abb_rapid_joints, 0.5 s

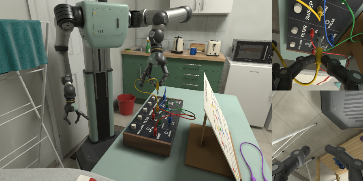R joints -59 0 5 108 -2 -41 -90, 88 -277 629, 13 -5 -99, 1 100 -5, 25, tips 0 -22 145, 23 102 129, 0 20 147, -23 102 129. L joints 97 29 -100 106 -63 -17 36, 614 42 1025, 39 -22 -89, 60 80 7, 7, tips 0 15 144, 23 -77 145, 0 -10 146, -23 -77 145. Torso joints 805. Base. Camera 1196 -445 1281, -79 50 -36, 53 85 1
T_ROB_R: MoveAbsJ [-58.8,0.2,4.8,108.1,-2.2,-40.9,-90.2], vmax, fine, tool0;
T_ROB_R: g_MoveTo 24.8;
T_ROB_R: Set_thumb [0.0,-22.3,145.1];
T_ROB_R: Set_index [23.0,102.3,129.4];
T_ROB_R: Set_middle [0.0,20.2,146.7];
T_ROB_R: Set_ring [-23.0,102.3,129.3];
T_ROB_L: MoveAbsJ [96.8,29.3,-100.2,105.9,-62.7,-16.6,36.0], vmax, fine, tool0;
T_ROB_L: g_MoveTo 6.9;
T_ROB_L: Set_thumb [0.0,14.6,144.4];
T_ROB_L: Set_index [23.0,-77.3,145.1];
T_ROB_L: Set_middle [0.0,-10.0,146.5];
T_ROB_L: Set_ring [-23.0,-77.5,145.0];
Set_torso [805.2];
Set_base [0.0,0.0,0.0];

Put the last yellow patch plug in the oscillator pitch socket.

T_ROB_R: MoveAbsJ [-58.8,0.2,4.8,108.1,-2.2,-40.8,-90.1], vmax, fine, tool0;
T_ROB_R: g_MoveTo 25.2;
T_ROB_R: Set_thumb [0.0,-22.2,145.2];
T_ROB_R: Set_middle [0.0,20.9,147.0];
T_ROB_R: Set_ring [-23.0,102.3,129.4];
T_ROB_L: MoveAbsJ [92.0,6.5,-98.6,85.7,-71.8,-34.5,71.3], vmax, fine, tool0;
T_ROB_L: g_MoveTo 0.0;
T_ROB_L: Set_thumb [0.0,4.2,140.4];
T_ROB_L: Set_index [23.0,-77.7,145.1];
T_ROB_L: Set_middle [0.0,7.9,138.5];
Set_base [-0.1,0.1,0.0];
